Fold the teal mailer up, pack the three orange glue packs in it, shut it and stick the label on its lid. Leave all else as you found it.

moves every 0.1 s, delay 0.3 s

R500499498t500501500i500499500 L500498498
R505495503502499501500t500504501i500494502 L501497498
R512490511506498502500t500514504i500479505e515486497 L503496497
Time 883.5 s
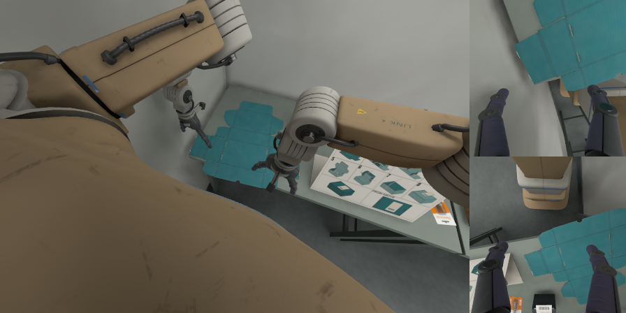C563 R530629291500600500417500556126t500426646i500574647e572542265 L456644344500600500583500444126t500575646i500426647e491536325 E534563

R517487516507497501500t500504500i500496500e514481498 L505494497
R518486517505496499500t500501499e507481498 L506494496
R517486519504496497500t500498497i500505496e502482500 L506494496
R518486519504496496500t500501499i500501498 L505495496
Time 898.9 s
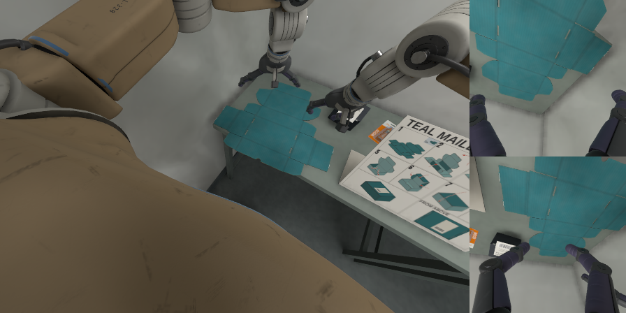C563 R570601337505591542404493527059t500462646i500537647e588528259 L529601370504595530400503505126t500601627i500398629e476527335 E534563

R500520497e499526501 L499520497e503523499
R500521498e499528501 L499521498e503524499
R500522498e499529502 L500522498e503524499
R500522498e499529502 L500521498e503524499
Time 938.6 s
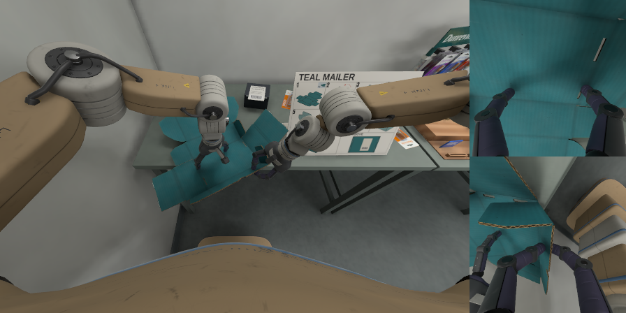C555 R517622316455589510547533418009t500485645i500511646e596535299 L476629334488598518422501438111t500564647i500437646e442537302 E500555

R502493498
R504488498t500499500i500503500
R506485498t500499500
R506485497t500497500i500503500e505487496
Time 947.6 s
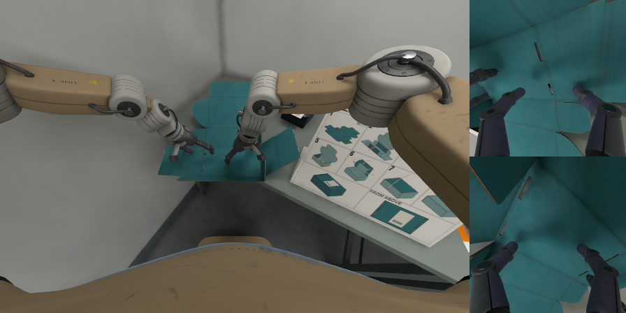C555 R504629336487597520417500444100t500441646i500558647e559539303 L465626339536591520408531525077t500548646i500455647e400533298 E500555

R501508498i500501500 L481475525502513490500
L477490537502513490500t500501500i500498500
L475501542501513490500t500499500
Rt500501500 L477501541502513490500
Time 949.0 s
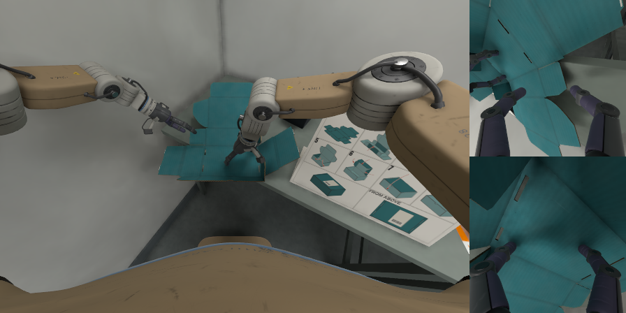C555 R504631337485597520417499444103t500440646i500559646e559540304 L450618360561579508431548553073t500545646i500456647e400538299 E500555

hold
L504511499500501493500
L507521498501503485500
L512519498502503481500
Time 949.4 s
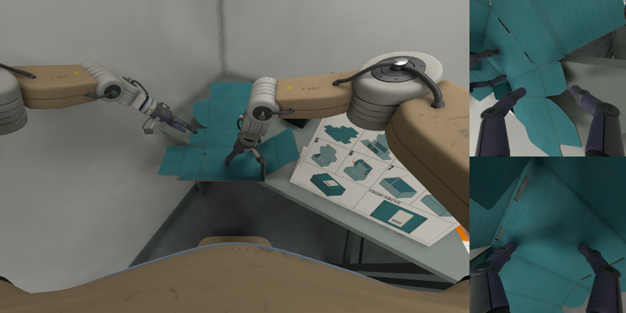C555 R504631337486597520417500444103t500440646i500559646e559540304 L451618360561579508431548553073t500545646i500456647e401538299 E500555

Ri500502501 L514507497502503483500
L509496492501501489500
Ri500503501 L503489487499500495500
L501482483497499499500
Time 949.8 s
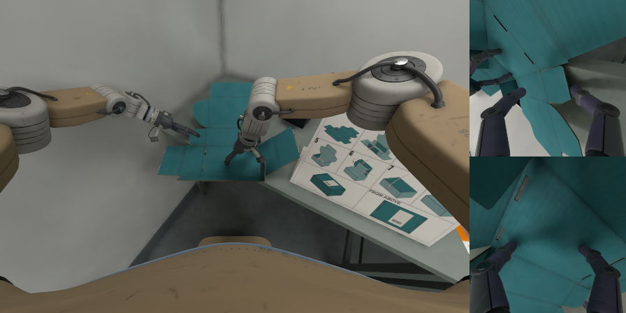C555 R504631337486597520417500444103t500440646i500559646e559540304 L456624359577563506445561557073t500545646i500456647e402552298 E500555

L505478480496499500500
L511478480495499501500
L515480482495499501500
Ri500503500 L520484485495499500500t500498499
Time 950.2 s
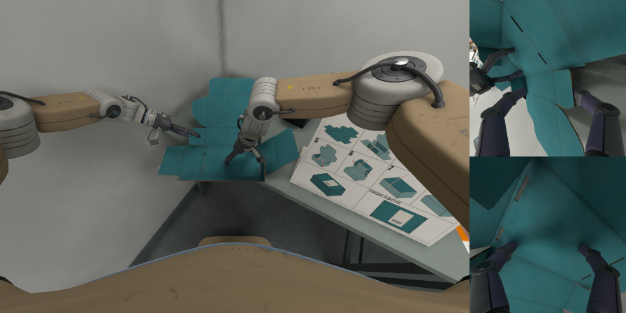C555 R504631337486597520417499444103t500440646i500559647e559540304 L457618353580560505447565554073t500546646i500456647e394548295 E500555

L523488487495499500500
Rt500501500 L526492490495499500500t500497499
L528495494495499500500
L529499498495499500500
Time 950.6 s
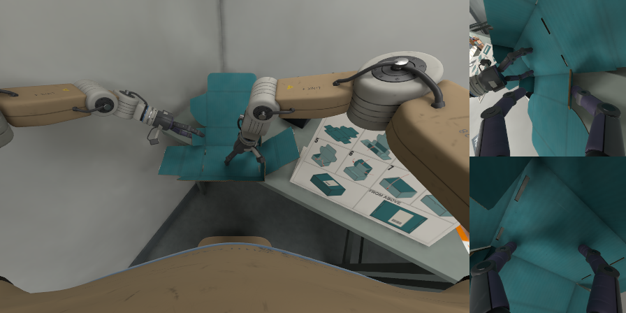C555 R504631337486597520417499444103t500440646i500559647e559540304 L464612347579561502446568549073t500546646i500456647e391543294 E500555

L528502502496499500500t500498501
L526506505
L524510507
L520514509
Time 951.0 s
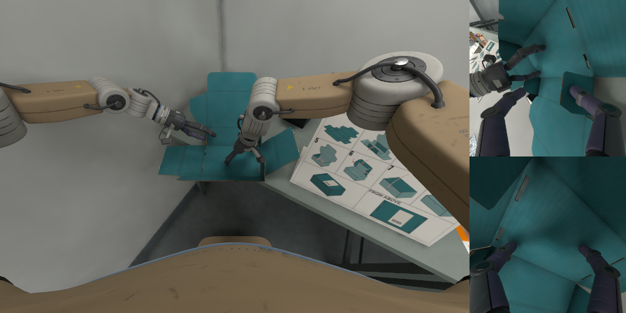C555 R504631337486597520417499444103t500440646i500560647e559540304 L475611346579561499445571543072t500544645i500456647e397544297 E500555

L515514508
L502502500t500501500
Rt500500501 L488487492
L476481489t500502500
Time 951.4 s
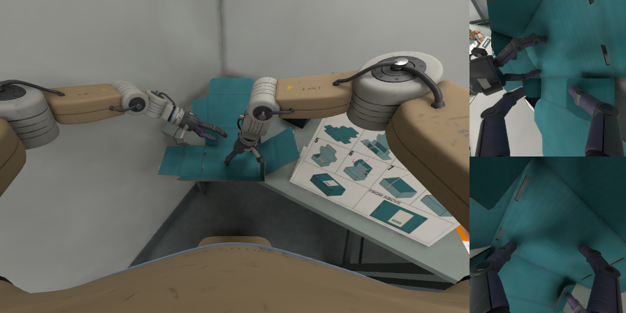C555 R504631337486597520417499444103t500440646i500560647e559540304 L483617350579561499445572543070t500543646i500456647e406549300 E500555

L472485490501501500500e476486491
L469491493503501500500t500502500e477487490
L468496497505502500500t500501500e480495489
L469503503505502500500e488502492
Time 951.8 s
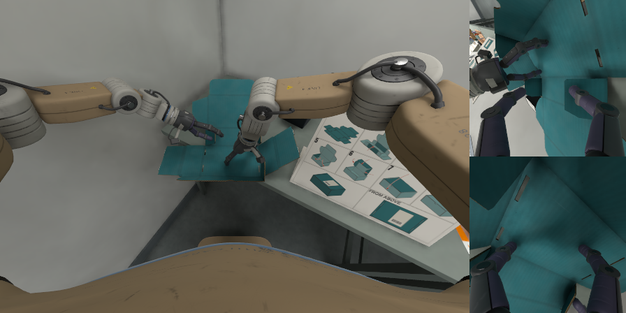C555 R504630337486597520417500444103t500440646i500559647e559540304 L476612347579561500445571543072t500544646i500456647e397544297 E500555

L469506507504501499500e493502495
L468500499499495499500e482500488
L465492487494489499500e468496477
L465489478491485498500
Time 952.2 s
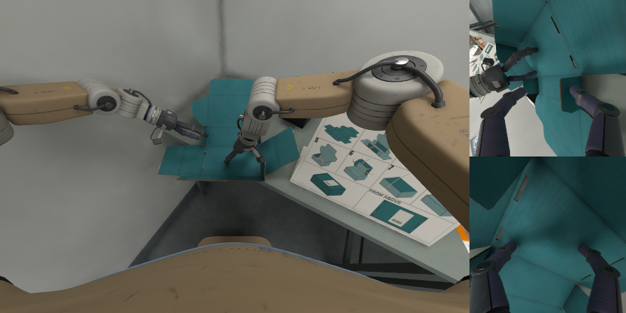C555 R504630337486597520417500444103t500440646i500559647e559540304 L462612348579561503446569549073t500545646i500456647e391543294 E500555

L468492474490484498500
L479502468490485498500
L491511462490485498500
L499516460490485497500
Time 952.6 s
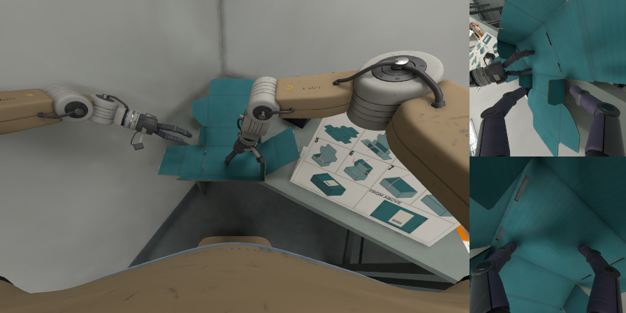C555 R504630337486597520417500444103t500440646i500559647e559540304 L448609341579560511440574530073t500545646i500456647e376542282 E500555

L500517459489485497500
Ri500504500 L502517459489485498500
L505516460490485498500
Rt500501500 L514513467490485497500
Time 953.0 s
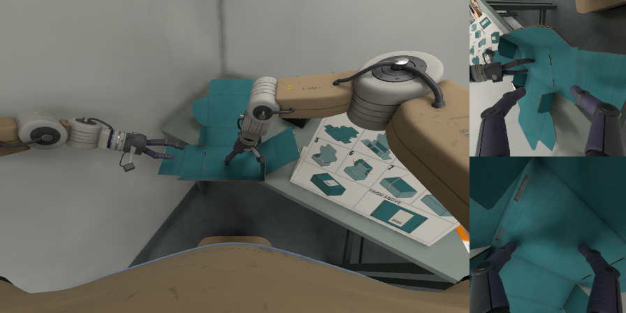C555 R504630337486597520417500444103t500440646i500559647e559540304 L446615325578559520439579506073t500545646i500456647e366546268 E500555

L522509476490485497500e500506498
L526504488490485498500
L524500498491486498500
L514494509493491499500
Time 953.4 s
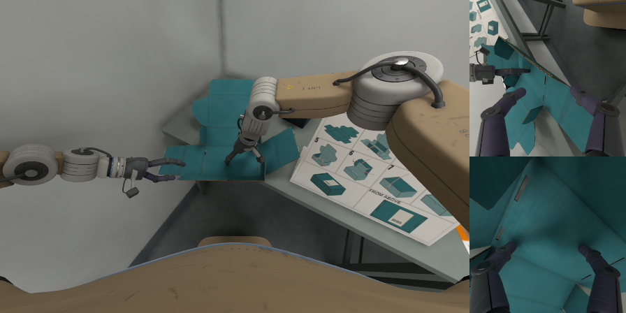C555 R504630338486597520417500444103t500440646i500559646e559540305 L451621313575560528443580481073t500545646i500456647e363549261 E500555

L504487518495497501500
Rt500499500 L502484523496502502500
L506485524496503502500
L512486524495503503500
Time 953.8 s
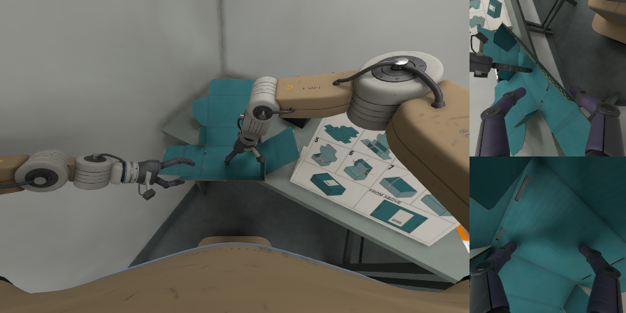C555 R504630338486597520417500444103t500440646i500560646e559540304 L456620315571562532447578465073t500545646i500456647e365549266 E500555

L517487521495503503500
L521490518496503503500t500493500i500509499
L522493514496502503500t500484499i500521497
L515496507t500483498i500523496
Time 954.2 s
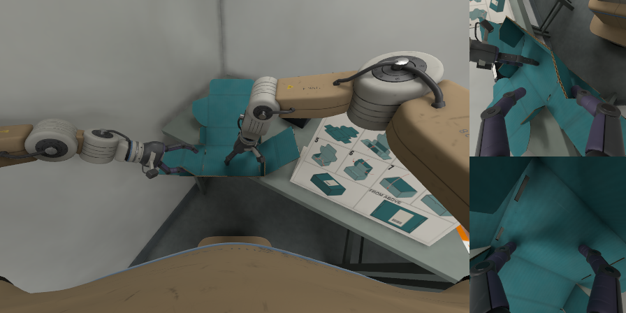C555 R504630338486597520417499444103t500440646i500559646e559540304 L460615325570567524443573462074t500547646i500456647e371545276 E500555

Lt500502500i500494501
Rt500500501 Li500485502
Lt500512501
Lt500507500
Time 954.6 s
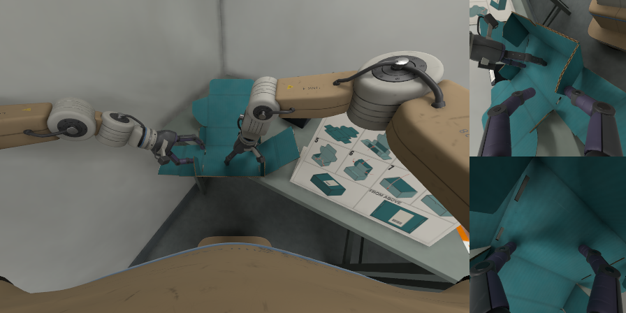C555 R504630337486597520417499444103t500440646i500559646e559540304 L466613328569569520441570461044t500534645i500474645e376544282 E500555

hold
L501500500
hold
L501500500t500499500
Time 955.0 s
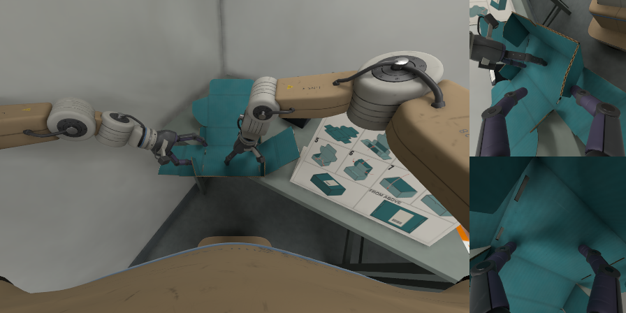C555 R504630337486597520417500444103t500440646i500559646e559540304 L466613328569569520441570461072t500547646i500458647e376544282 E500555

Lt500498500
Lt500497500
Lt500497500
Lt500497500
Lt500497500
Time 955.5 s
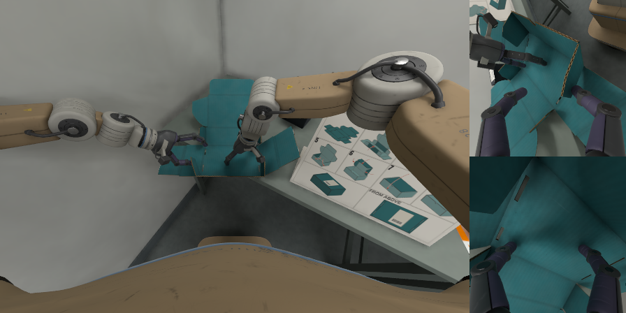C555 R504630337486597520417500444103t500440646i500559646e559540304 L466613329569569520441570461072t500547646i500458647e376544282 E500555

Lt500496500
Lt500498500i500501500
L508499500499501501500t500496500i500505500
L519499502497502502500t500494500i500509499
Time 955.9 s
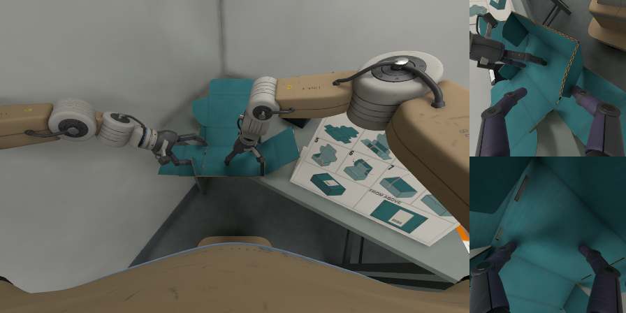C555 R504630337486597520417500444103t500440646i500559646e559540304 L466613329569569520441570461071t500545646i500458647e376544282 E500555

L526501501496502503500t500494500i500510499e524496522
Ri500505500 L528503498496502503500t500493499i500509499e524497520
L526505493t500492499i500508499e521501516
L524508488499501501500t500497500i500497501e516505511
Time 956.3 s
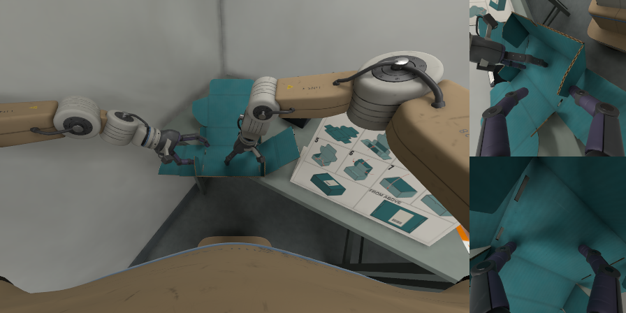C555 R504630337486597520417500444103t500440646i500559646e559540304 L470614329568571517439568460061t500541646i500463646e382543288 E500555

L520511484e510510506
L517513482t500500501i500495501e508513504
L506505492t500503501i500496500e503507501
L494493507t500502501i500499500e498496499
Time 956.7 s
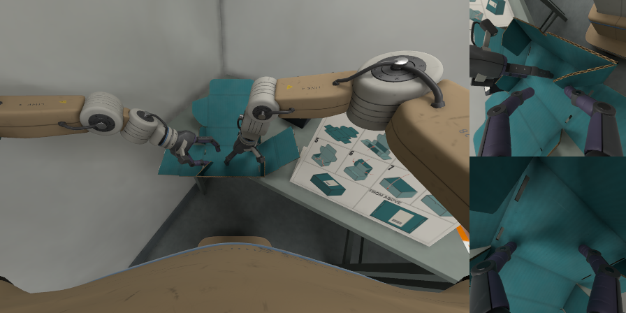C555 R504630337486597520417500444103t500440646i500560646e559540304 L480617326567573514436565459050t500535645i500469646e388545292 E500555

L483486516t500507500i500494500e491489495
L476485516501499499500t500503500i500499500e486489491
L471489510502499498500t500508499i500494500
L468492504504498497500t500501500i500498500
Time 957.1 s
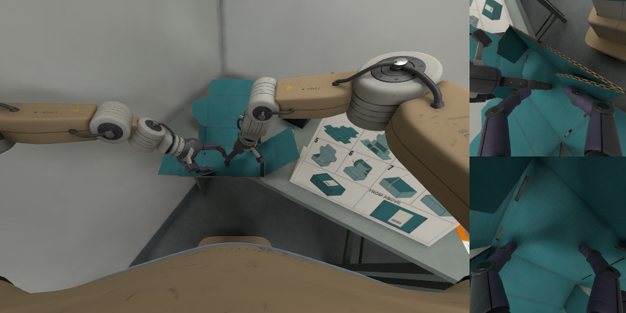C555 R504631337486597520417500444103t500440646i500560646e558540304 L481618325567573514436566459056t500537647i500464647e388544292 E500555

Rt500499500i500504501 L468497496505497497500t500504500i500494500
L469500490505497496500
L469500486505497497500
Ri500504500 L468497484505498498500
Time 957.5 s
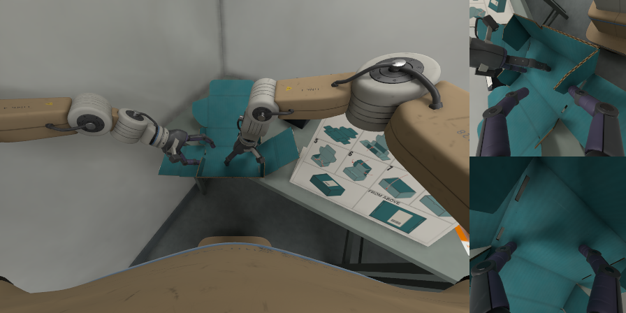C555 R504631337486597520417500444103t500440646i500560646e559540304 L469614329568571518439569460066t500542646i500460647e378544284 E500555

L469496482505498499500
L470499480506497498500
L475507478508496498500
L481517477509496497500
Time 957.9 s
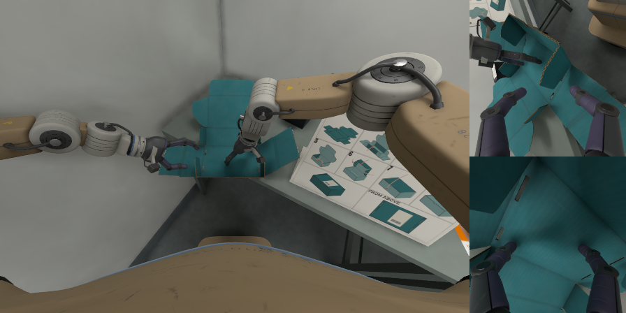C555 R504631338485597520417499444103t500440646i500559647e559540304 L456614324570566526443574463072t500544646i500456647e367545269 E500555

L491525482508496497500
L500531489508496497500
Ri500505499 L509529500508496498500
L515523512508495498500e511521519
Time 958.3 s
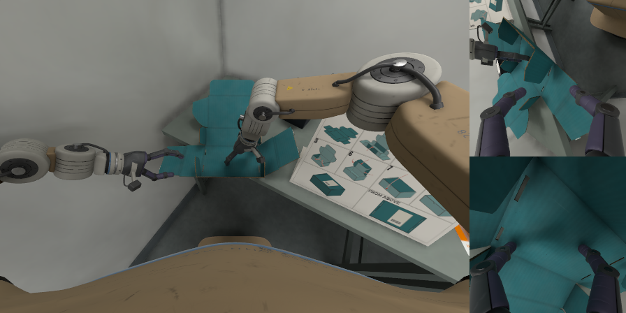C555 R504631338485597520417499444103t500440646i500559647e559540305 L446618315571561537448580469072t500545646i500456647e361549256 E500555

L518513519506497499500
L516504520t500501500i500499500
L510495514502501501500t500502500i500498500
L505488505504504503500t500501500
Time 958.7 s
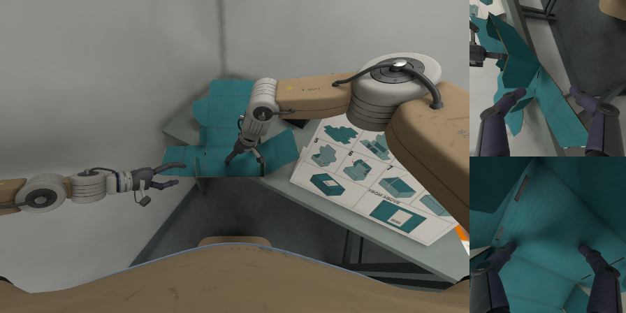C555 R504630338486597520417500444103t500440646i500559646e559540305 L450629317570554547452584475072t500545646i500456647e365556262 E500555

L503484498506507505500t500504500i500496500
L504482496508510506500t500502500i500498500
L506482495509512506500t500506500i500495500
L506482494509513507500t500502500i500498500
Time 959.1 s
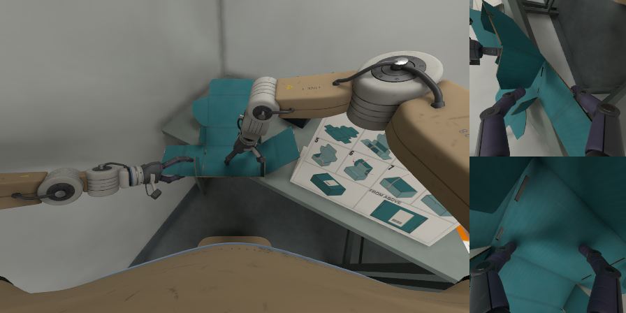C555 R504630338486597520417500444103t500440646i500560646e559540304 L453627322570553547449584481075t500546646i500455647e365555264 E500555

L508483494509513507500t500507499i500494500
L509484493510514508500t500502499i500499500
Ri500505501 L511485492511515508500t500507499i500493500
L511486491512515508500t500502500i500499500
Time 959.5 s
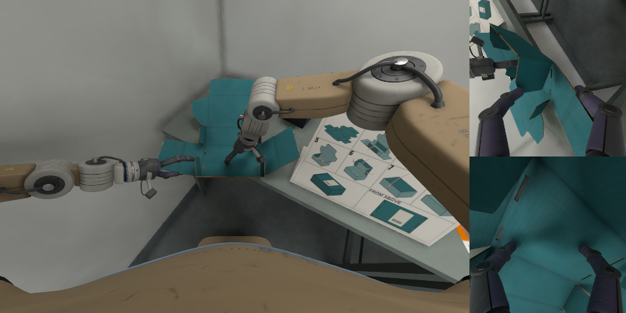C555 R504630338486597520417500444103t500440646i500560646e559540304 L455620320573554542440580500085t500552646i500451647e364551264 E500555

L512487490512515508500t500506500i500493500
L512489490511515508500t500502500i500499500
L513490491511515507500t500505500i500493500e504490510
L513492490511515507500t500501500i500498500e505493510
